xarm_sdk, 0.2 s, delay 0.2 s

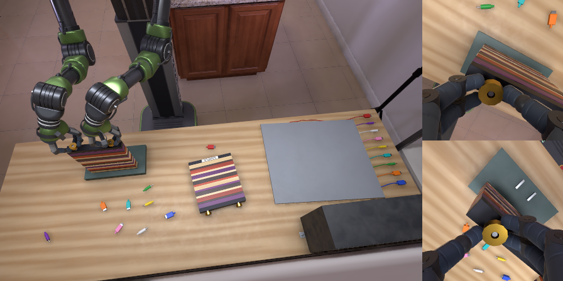R 640 -205 1132, 0 1 -100, -79 62 1, 19, tips 0 -18 145, 12 18 146, -12 19 146. L 634 -64 1133, 0 1 -100, 42 -91 -1, 19, tips 0 19 145, 12 -18 146, -12 -18 146. Base. Camera 1074 296 1923, -47 3 -88, 7 100 0
right.set_servo_cartesian([640.0, -204.7, 1132.3, 179.3, 0.5, -128.1])
right.set_gripper_position(127)
right.move_thumb(0.0, -17.7, 144.8)
right.move_index(11.5, 17.6, 146.2)
right.move_middle(-11.5, 18.7, 146.0)
left.set_servo_cartesian([633.6, -64.0, 1133.1, -179.4, 0.0, 24.7])
left.set_gripper_position(131)
left.move_thumb(0.0, 18.7, 144.8)
left.move_index(11.5, -17.6, 145.9)
left.move_middle(-11.5, -18.2, 145.7)
base.move(0.0, 0.0, 0.0)

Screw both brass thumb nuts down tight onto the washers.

right.set_servo_cartesian([640.3, -205.3, 1132.1, 179.8, -0.2, -177.2])
right.set_gripper_position(20)
right.move_thumb(0.0, -0.5, 137.9)
right.move_index(11.5, 5.3, 141.8)
right.move_middle(-11.5, 5.7, 141.0)
left.set_servo_cartesian([632.9, -64.0, 1132.6, -180.0, 0.2, -24.7])
left.set_gripper_position(18)
left.move_thumb(0.0, -2.7, 134.2)
left.move_index(11.5, -1.4, 139.7)
left.move_middle(-11.5, -1.4, 139.5)
base.move(0.0, -0.1, 0.0)
